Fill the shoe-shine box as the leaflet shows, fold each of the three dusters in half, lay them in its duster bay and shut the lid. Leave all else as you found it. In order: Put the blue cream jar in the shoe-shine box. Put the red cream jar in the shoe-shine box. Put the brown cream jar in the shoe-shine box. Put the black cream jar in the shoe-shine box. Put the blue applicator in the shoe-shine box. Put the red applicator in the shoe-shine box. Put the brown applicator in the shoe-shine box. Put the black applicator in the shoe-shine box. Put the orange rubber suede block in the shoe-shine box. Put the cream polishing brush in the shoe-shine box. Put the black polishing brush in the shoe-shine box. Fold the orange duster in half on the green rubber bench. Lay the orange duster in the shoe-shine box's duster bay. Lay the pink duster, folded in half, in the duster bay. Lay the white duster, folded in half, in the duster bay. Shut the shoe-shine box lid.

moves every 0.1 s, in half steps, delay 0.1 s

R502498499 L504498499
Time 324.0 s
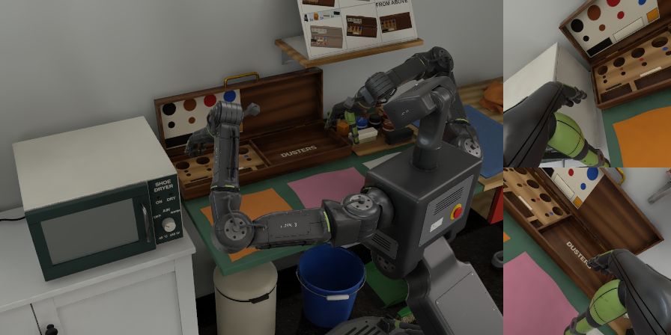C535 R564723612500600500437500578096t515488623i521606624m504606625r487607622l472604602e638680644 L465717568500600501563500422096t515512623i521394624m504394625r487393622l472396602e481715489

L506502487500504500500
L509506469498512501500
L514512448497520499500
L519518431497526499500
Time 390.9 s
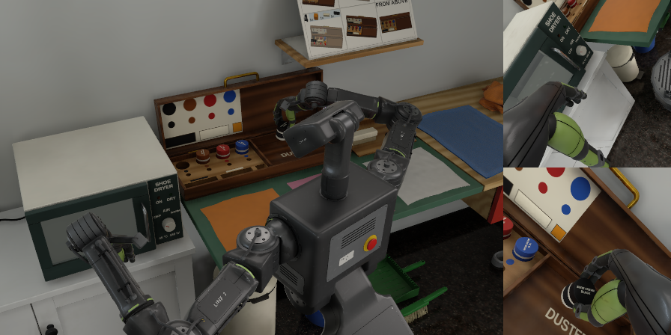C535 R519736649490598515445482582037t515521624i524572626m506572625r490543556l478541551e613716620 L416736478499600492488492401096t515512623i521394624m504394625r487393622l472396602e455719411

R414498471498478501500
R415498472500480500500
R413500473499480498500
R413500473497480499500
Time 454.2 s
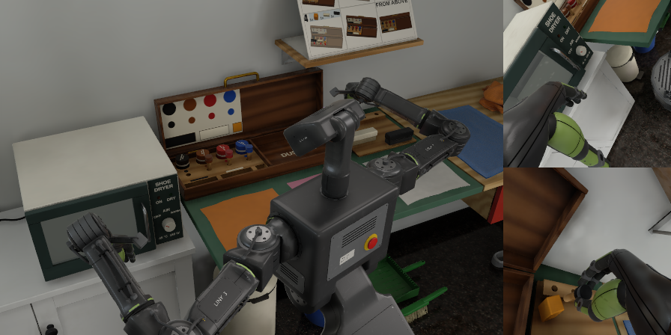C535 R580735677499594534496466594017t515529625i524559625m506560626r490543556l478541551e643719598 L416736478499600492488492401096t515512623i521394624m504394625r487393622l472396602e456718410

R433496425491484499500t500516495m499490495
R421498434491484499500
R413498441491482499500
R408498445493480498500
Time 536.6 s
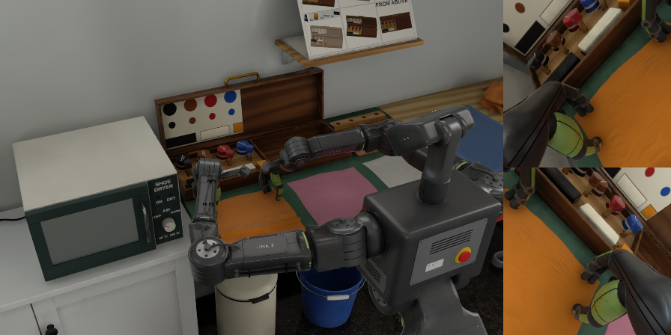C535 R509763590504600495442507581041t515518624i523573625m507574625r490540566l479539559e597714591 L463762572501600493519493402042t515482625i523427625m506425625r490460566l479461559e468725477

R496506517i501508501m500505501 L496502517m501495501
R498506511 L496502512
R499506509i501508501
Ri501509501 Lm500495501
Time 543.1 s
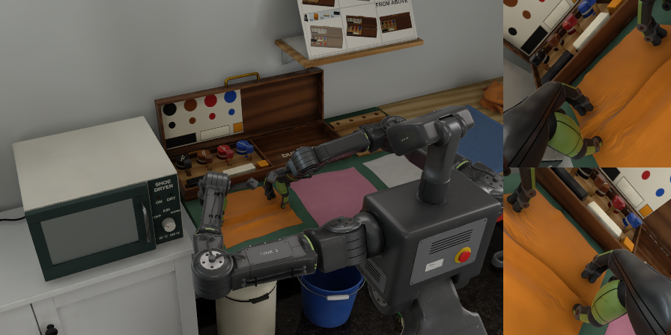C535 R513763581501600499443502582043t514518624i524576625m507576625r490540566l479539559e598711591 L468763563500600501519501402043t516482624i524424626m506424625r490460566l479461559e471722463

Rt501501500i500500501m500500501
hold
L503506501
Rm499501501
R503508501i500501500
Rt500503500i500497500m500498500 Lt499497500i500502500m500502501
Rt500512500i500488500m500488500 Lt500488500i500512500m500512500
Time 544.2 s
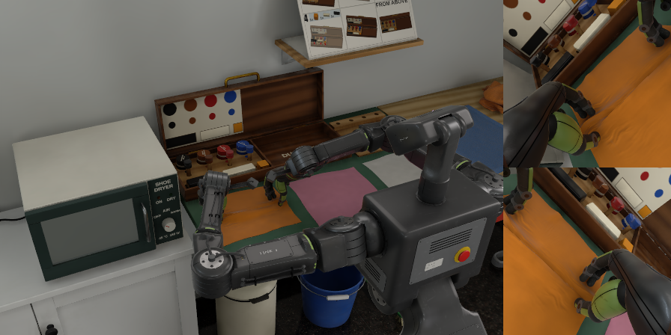C535 R512763582501600499443501582028t515527624i524570626m507570625r490540566l479539559e598711591 L468763563500600502519502402028t515474624i524433625m506429626r490460566l479461559e471722463

Rm499490498r500500497l501500497 Lt501485496i499508498m500512497l501500497
Rr500500497l501500497 Lt501490498i500505499r500500497
Rr500500497 Lr500500497l501499497
Rt500502500i499494499m500498500r500500497l500500498 L502504495i500504500
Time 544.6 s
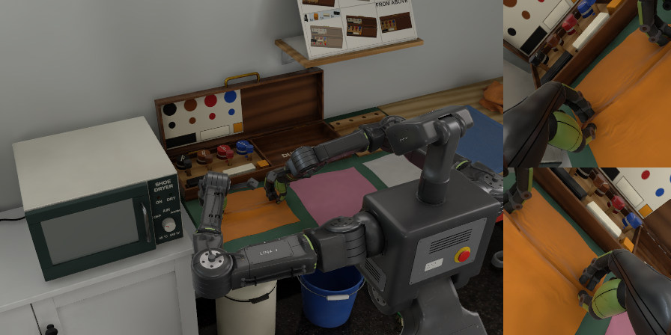C535 R513763581501600499443502582007t516540621i524563624m506560623r490540562l479539555e598711591 L468763563500600501519501402007t516460621i523437624m506440623r490460562l479461556e471722463

Rt500503500i499495500r500500497l500500498 L503506497t500497499i500505499m500502500r500500497l500500498
R503506497i499495500m500498500l500500498 Li499506499m500503500r500500497l500500498
Ri499494499m500498500r500501497l500501498
Rt500499500i500496499l500501498 Lt500499500m500501500r500499498l500499498
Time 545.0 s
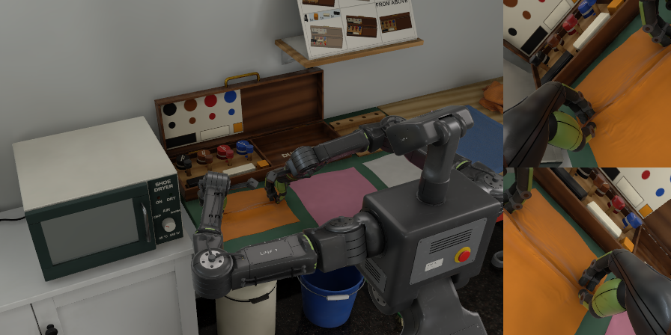C535 R513763581501600499443502582003t516542621i523561625m506558623r490540559l479539553e598711591 L468763563500600502519502402004t516459621i523438625m506442623r490460559l479460553e471722463

Rt500497502i500497500m500500501 Lt499501501i500504499
Rt499495502i500498500m500501501r500502499l500501500 Lt499503502i500503500m500499501l500499499
Rr500501501 Lt499505502i500502500m500498501r499498500l500499500
Rr500500502l500500502 L504508494l500500501
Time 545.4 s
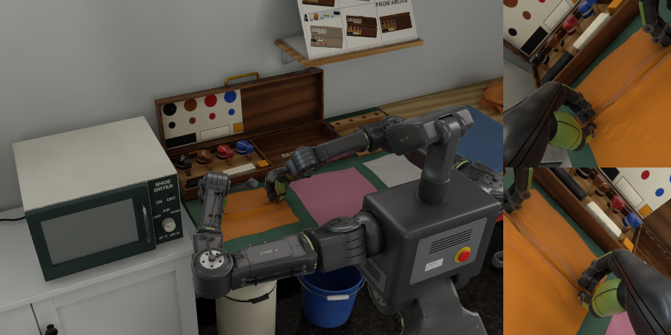C535 R513763581501600499443502582006t516538623i524560625m506558624r490542557l478541552e598711591 L468763563500600502519502402007t516462623i523439625m506441624r490459557l479459552e471722463

Rt500497501r500499503l501499503 Lm500499501r500499502l500500502
Rr500499503l501499503 Lt500502501r500501503l501501503
Rt500502500i500496500m500499500 Lt500497499i500504499m500502500r500501503
R505506496t500507498i499494499m500496499r500501500 L502506495t501492498i500506499m500504499r500500501l500500501
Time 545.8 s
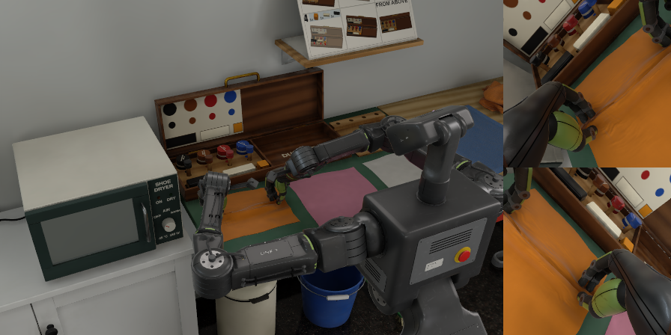C535 R513763581501600499443502582006t516538623i524560625m506558624r490541561l479540555e598711591 L468763563500600502519502402009t515464623i523439625m506441624r490459560l479460554e471722463

Rt501509497i499492498m500495498r500501498l500501498 Lt501490497i499508498m500505498r500499498l500499498
R504506494t501509497i499492497m500495498r500500497 L504506494
R504504494r499500497 Lt500493498i499508498m499504499r500499497l500499498
Rr499501497l500501498 L504504494r500499497l500499498
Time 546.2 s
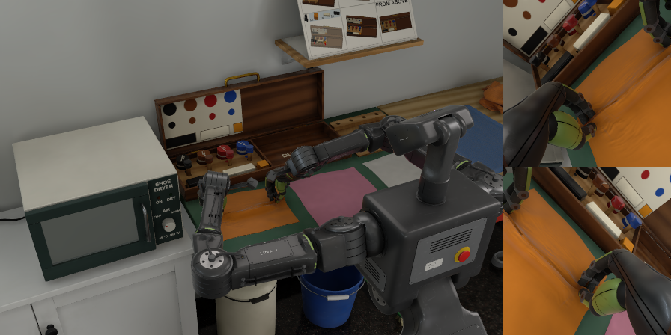C535 R513763581501600499443502582000t516544622i524558625m506556624r490541558l479541553e598711591 L468763563500600502519502402003t516459622i523440625m506443624r490458558l478459553e471722463

hold
Rl500501498 Lt501492497i499507498m500505498
R505504496r500501499 Li499507498
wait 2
R504496494 L502498495
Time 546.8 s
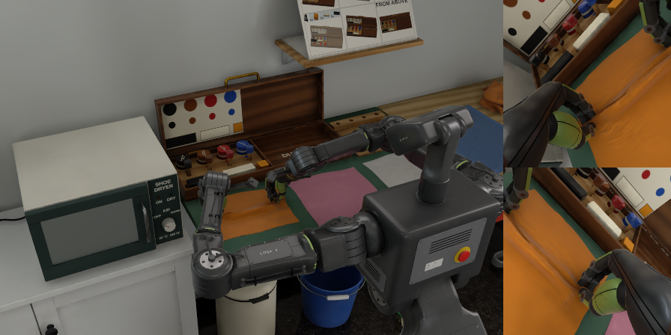C535 R513763581501600499443502582000t516544622i524557624m506556624r490543556l478542551e598711591 L468763563500600501519501402002t516459622i524442625m506443624r490457556l478458551e471722463

R504490494 L502490495
R503482497500500500500i499494499 L503484497
R503480501 L502480499i499506498m500505498
R503480501m500496499 L503478501
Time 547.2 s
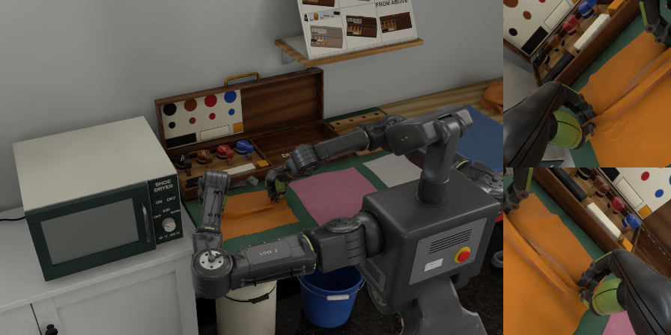C535 R513761581502600498443502582000t516543622i524556625m506555624r490543556l478542551e598710591 L468761563500600500519500402000t515459622i524443625m506444624r490457556l478458551e471722464

R503480501t500507498i499494498m500496499 L502478499
R504480499 L502480499
R504480499m500496498 L502482499
Rt500508497i498494498m500495498 L502486499
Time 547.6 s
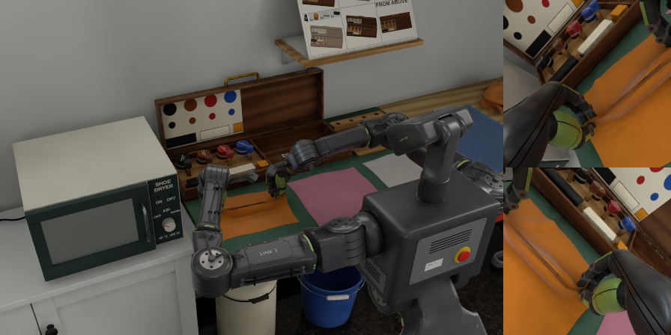C535 R513757581502600498443503582000t516543622i524556625m506555624r490543556l478542551e598708591 L468757563500600500519500402000t515459622i524443625m507444624r490457556l478458551e471722464

R502494499
hold
Ri499493498
L504498499
R504500499t500502499i499498499m500500499r500499502l500499501 L504500499t501498499i499502499m500500499r500501502l500501501
R505504496t499491501i500507500m500508501r500499504l501498505 L503504497t500508501i500494500m500493500r500503504l501501503
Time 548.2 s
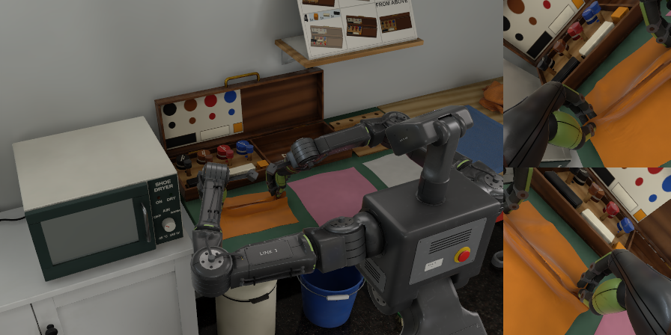C535 R513756581502600498443503582000t516543623i524555625m506554624r490543556l478542551e598707591 L468757563500600500519500402000t515459622i524443625m507444624r490457556l478458551e470722464

R505506496t499483502i500513500m500514501r500497507 L502506495t500515502i500489500m500488501r500502508l501503506
R505506496t499483502i500513500m500513501r500498507 L504504494t499515502i500489501m500489501r500501507l501502507
R503504497i500508500r500499505l500500502 L505504496
R503504497t500496500r500500502l500500502 L505504496r500500502
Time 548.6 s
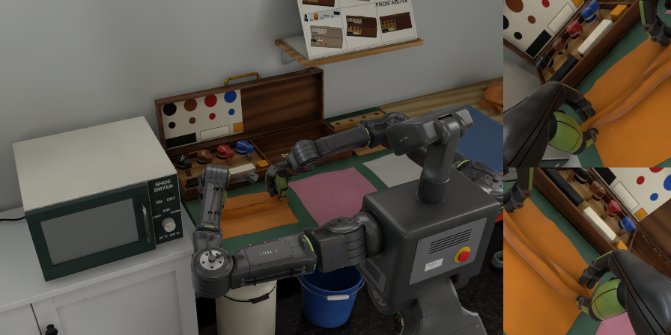C535 R513758580502600498443503582023t515529624i524566625m506567625r490540563l479540556e598708591 L468758562500600500519500402023t515471624i524434625m507433625r490460564l479461557e471721463

R505504496r500500502 L505504496r500500501l500500501
R505504496l500500502 L505504496
R503502497 L503502497
hold
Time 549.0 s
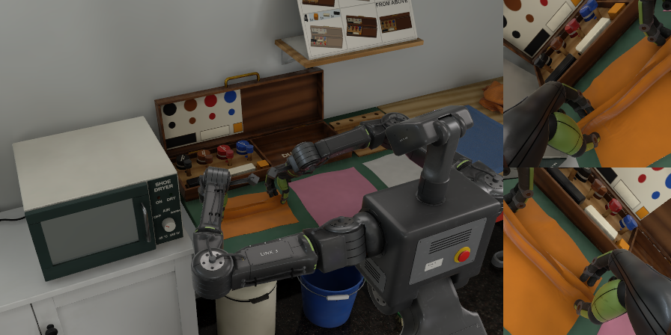C535 R514759580502600498443503582030t515525624i524569625m506569625r490540566l478540558e598709591 L469759561500600500519500402029t515475624i523431626m507431625r490460566l479461559e471721462

Rl501499501
hold
hold
R504488494 L505488496
R507480489501500502500 L507482491
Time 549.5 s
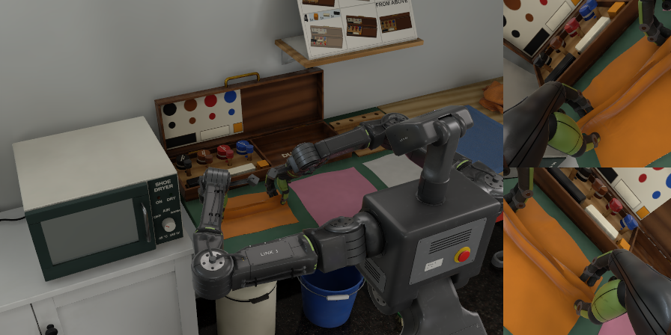C535 R513759579502600498443503582030t515525624i524569625m506569625r490540566l479539559e598709591 L469759561500600500519500402029t515475624i523431626m507431625r490460566l479461559e471721462

R512482474504500505500 L512482481504498500500
R515490460508500505500 L516488470507498502500
R518498451511500507500 L520496462510500503500
R517502449510500509500 L520502462511500502500
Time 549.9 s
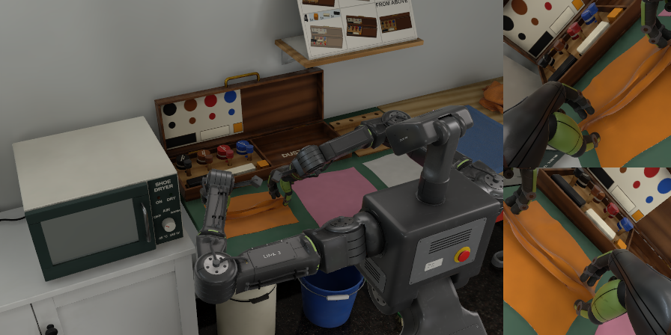C535 R515757573499600502443497582030t515525624i524569625m506569625r490540566l479539559e598706590 L471757557499600504520504402029t515475624i523431626m507431625r490460566l479461559e473719457

R513506456509498507500 L516508470509500501500
R511510468506498504500 L512512481504500500500
R509516479503500501500 L507516489
R507520489 L504518494
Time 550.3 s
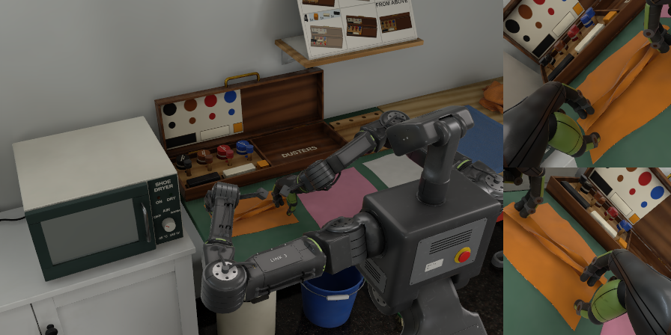C535 R518759565494599508443490581030t515525624i524569625m506569625r490540566l479539559e596706588 L474760551498600509520509402029t515475624i523431626m507431625r490460566l479461559e478715447

R504516494 L503514497
R503512497 L503508497
hold
L502500499
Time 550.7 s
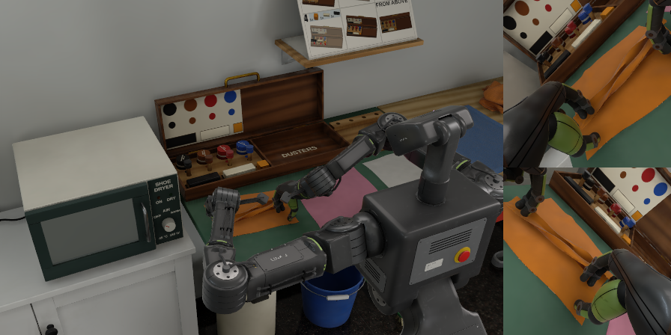C535 R518762564494600508443490581030t515525624i524569625m506569625r490540566l479539559e595707588 L474762550499600509520509402029t515475624i523431626m507431625r490460566l479461559e478714447

hold
R503498501
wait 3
R502498499503500503500 L502498499503500503500
R502500499506500504500 L504498499510500505500
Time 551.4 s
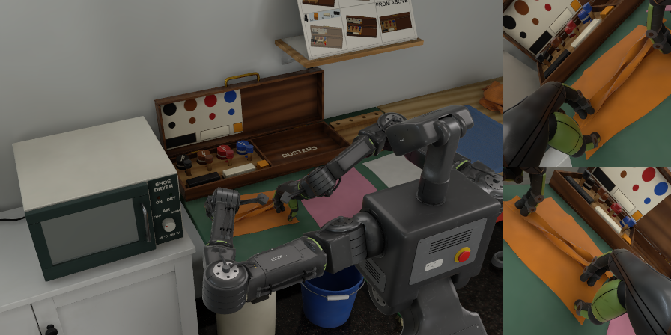C535 R518762564494599508443490581030t515525624i524569625m506569625r490540566l479539559e595707588 L474762550498600509520510402029t515475624i523431626m507431625r490460566l479461559e479714446

R504502499506500504500 L504500499511500502500
R502504499 L504502499
R503504497 L505502496t501500500
R507504489 L508504488
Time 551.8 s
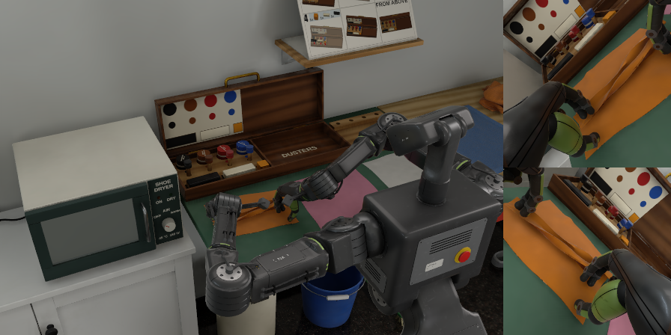C535 R518762564492599512443486581029t515525624i524569625m506569625r490540566l479539559e595707587 L474762550497599515519515403029t514475624i523431626m507431625r490460566l479461559e480713444

R510504481 L511504483
R511504479t501496501 L513504478500500500500t502504501
R512504476t501493501 L512504476t502506502
R512504474t501492502 L512504476t502508502
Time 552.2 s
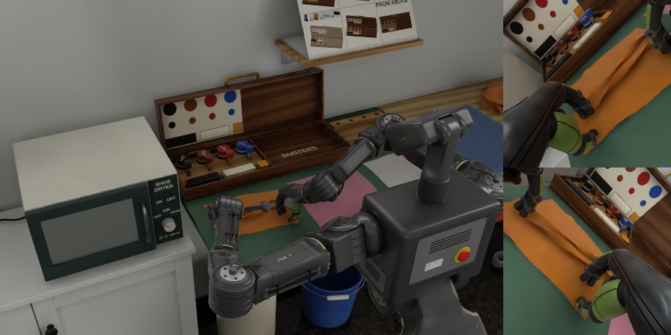C535 R520763561492599512443486581024t515531623i524569625m506569625r490540566l479539559e594706586 L475763547496599516519516403023t514469623i523431626m507431625r490460566l479461559e483711440

R512506474t501490502 L512506476t502510502
R510506475t501488502 L514506475t502512502
R512506474t502486503 L513506473t502513503
R512506474t502484503 L513508473t502515503
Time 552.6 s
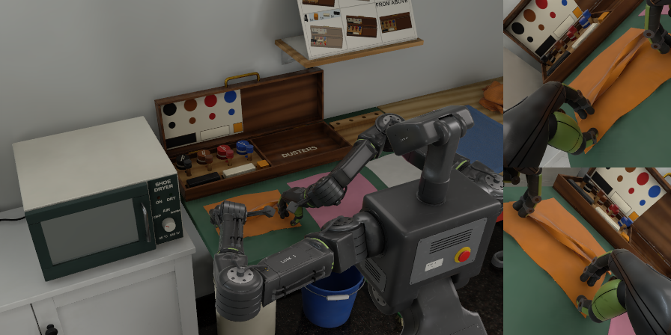C535 R521763557492599512443485581022t515532623i524569625m506569625r490540566l479539559e593706585 L477763543496599516519516403022t515468623i523431626m507431625r490460566l479461559e486709437

R513506473t502483503 L513508473t501516503
R513506472t501481503 L513508473t501518502
R513508472t501480503 L513508473t501520502
R511508472t501479503 L513508472t501521502
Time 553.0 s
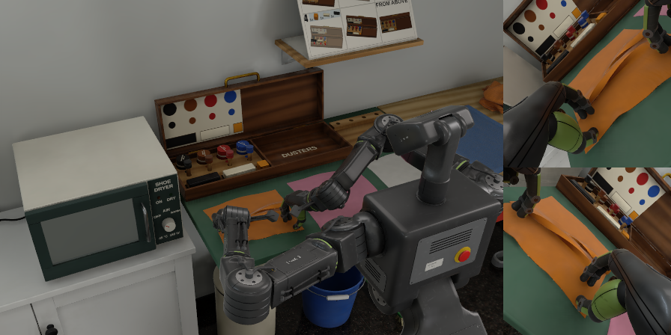C535 R523763553492599512444485581023t515531623i524569625m506569625r490540566l479539559e591706583 L479763538496599516519516403022t515468623i523431626m507431625r490460566l479461559e491706432

R513508472t501478502 L513508472t501521502
R512508470t501477502 L513508472t501522502
R514508469t501477502 L513510472t501522502
R515510471t502477502 L513508473t501522502
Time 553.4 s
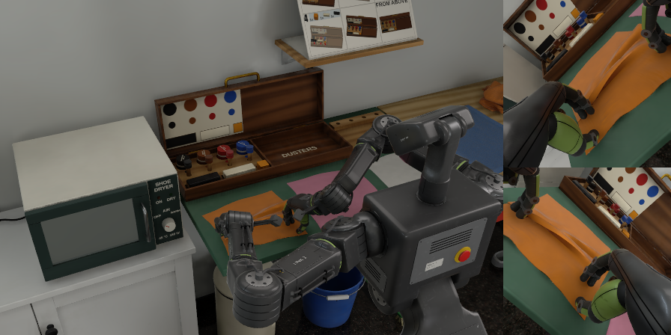C535 R525762549491599512444485581026t515529624i524569625m506569625r490540566l479539559e590706582 L481763533496599516519516403025t515471623i523431626m507431625r490460566l479461559e495704429

R512510476 L513508478t501522502
Rt502477502 L508510486t502522502
Rt502476502
hold
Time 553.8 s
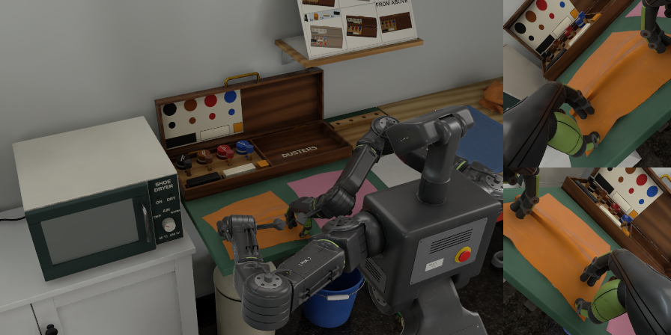C535 R526762546492599512444485581028t515527624i524569625m506569625r490540566l479539559e588705581 L482762530496599516519516403028t515474624i523431626m507431625r490460566l479461559e499703426

hold
Rt501476501
hold
L504512494
Rt502475500
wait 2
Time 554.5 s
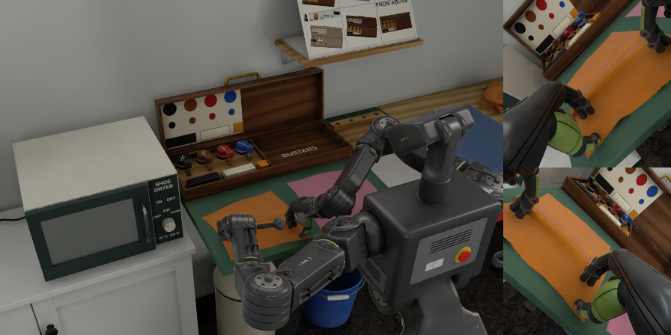C535 R526762546492599512444485581030t515525624i524569625m506569625r490540566l479539559e588705581 L483762530496599515519516403030t515476624i523431626m507431625r490460566l479461559e499703426

Rt501477501
Rt501478501
Rt501479501 Lt502517502
R505510492 L502504495
R503508492t501480501 L503488497t502516501
L495476508497500499500
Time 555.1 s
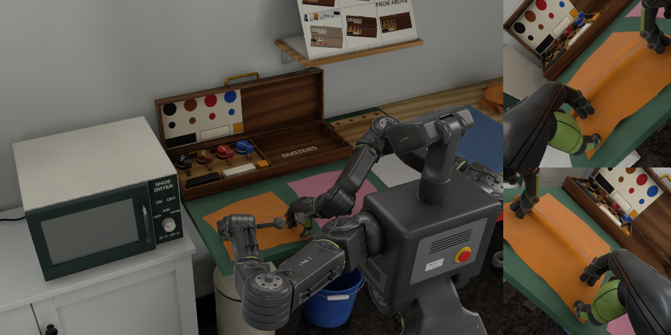C535 R526762546492599512444486581032t515523624i524569625m506569625r490540566l479539559e589705581 L483762530497599515519515403034t515480626i523431626m507431625r490460566l479461559e499703426

Rt501482501 L484470530493500498500t500503500
Rt502483501 L472476551489500498500t499488499
Rt502484501 L465488565484500497500t499485499
Rt502485502 L460496571481500496500t499488499
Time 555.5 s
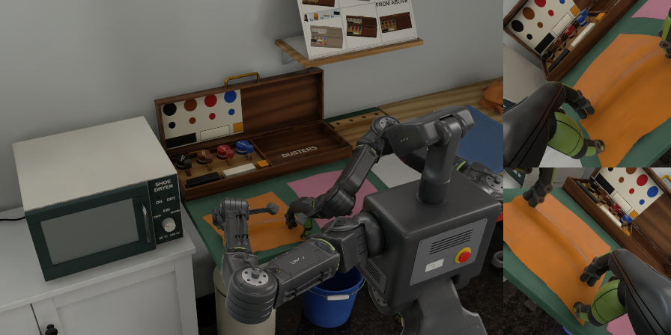C535 R526762545492599512443486581033t515521624i524569625m506569625r490540566l479539559e589705581 L478757536498600508519509402038t516484626i523431626m507431625r490460566l479461559e492704432

Rt502486502 L459498571481500496500t499494499
Rt502488501 L459498571481500496500
Rt502488501 L460498569481500496500
Rt502489501 L467502560484500497500
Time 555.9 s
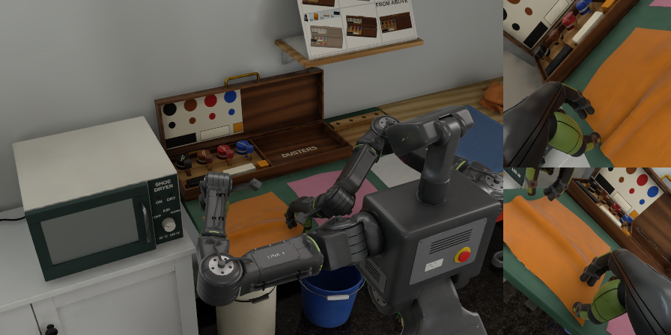C535 R526762545492599512443486581033t515521625i524569625m506569625r490540566l479539559e589705581 L468757553503600492519492402029t515475624i523431626m507431625r490460566l479461559e472719458

R505510496 L480512542489500500500
Rt502490501 L490520525
Rt501491500 L495524515
Rt501492500 L498522507
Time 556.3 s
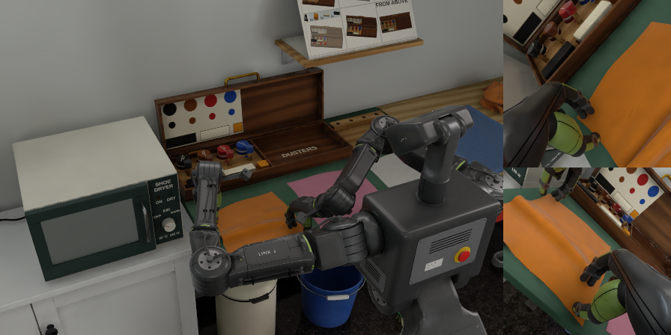C535 R526762545492599511443486581033t515522625i524569625m506569625r490540566l479539559e589705581 L465761560503599487519487403029t515475624i523431626m507431625r490460566l479461559e470725468

L500518504
Rt501493501 L501512502
hold
Rt500493501 Li501497501m500499501
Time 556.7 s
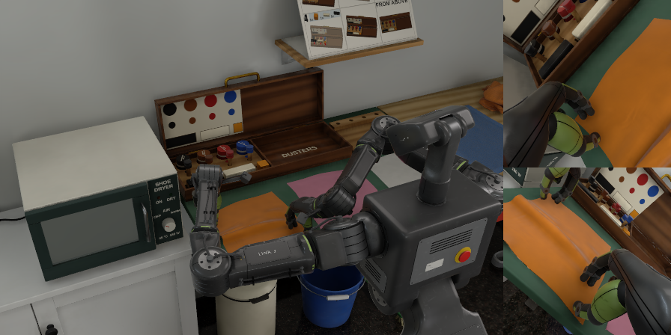C535 R526762545492599511443486581032t516523625i524569625m506569625r490540566l479539559e589705581 L464763561503599489519489403027t515475624i523434625m507432624r490460566l479461559e470726468

Rt500493501 Li501496501
Rt500494501
L501508502i501495501m499498501
R502506499 L497506510
Rt500494501 L496506517i501494501m499497502
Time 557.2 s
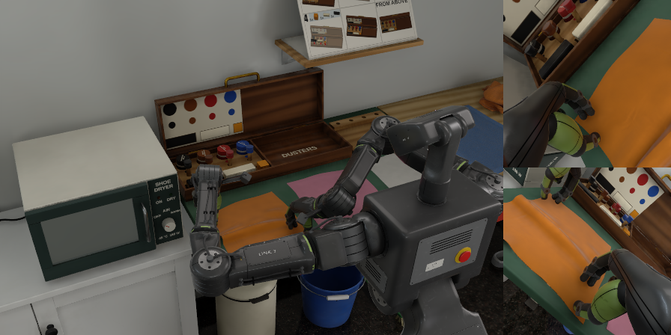C535 R526762545492599512443486581031t515524625i524569625m506569625r490540566l479539559e589705581 L464763561503599489519488403026t515475624i524435624m506434624r490460566l479461559e469726469

R502504499t500494501 L495504521i501492502m500496502
Rt500495501 L495504521i501491502m500495502
L495504521i501490502m500494502
L495506521m500493502
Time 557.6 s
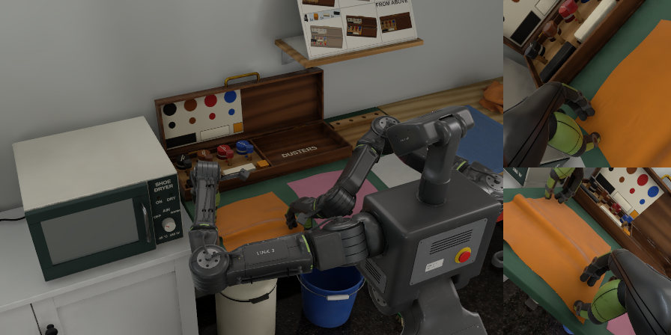C535 R526762545492599512443486581031t515524625i524569625m506569625r490540566l479539559e588705581 L463763564503599488519488403026t515475624i524435625m506434625r490460566l479461559e469728473

L495506521i501489502
Rt500495500 L495504521m501493502
L495506521i501488502m501493502
Rt500496500 L495506521m501493502
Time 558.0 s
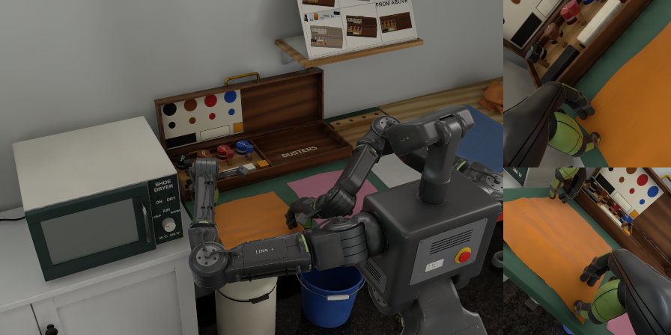C535 R526762545492599512443486581031t515524624i524569625m506569625r490540566l479539559e589705581 L462762568503599488519488403028t515475624i524433625m506432625r490460566l479461559e468730477

L495506521
L496506523i500488501
L495506521m500494502
L496506519
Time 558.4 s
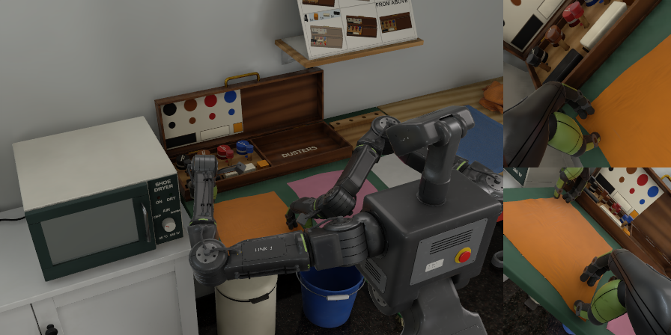C535 R526762545492599512443486581031t515524624i524569625m506569625r490540566l479539559e588705581 L461762572503599488519488403029t515475624i523431625m507431625r490460566l479461559e468731481

Rt500497501
Li501491502
hold
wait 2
R501494502 L501496502i502491501
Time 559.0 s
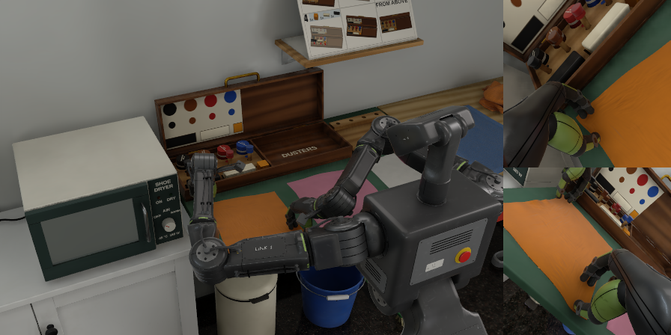C535 R526762545492599512443486581030t515525624i524569625m506569625r490540566l479539559e588705581 L460762573503599488519488403030t515475624i523431626m506430626r490460566l479461559e468732484

R498486507498500501500 L504486499
R493484522495502498500t499499500 L513484484500504500500m500497501
R490486536492506495500t500502499 L523484465504506500500i499504499m500503499
R489490545492508495500t500503499 L527488453507508502500i499508499m500505498
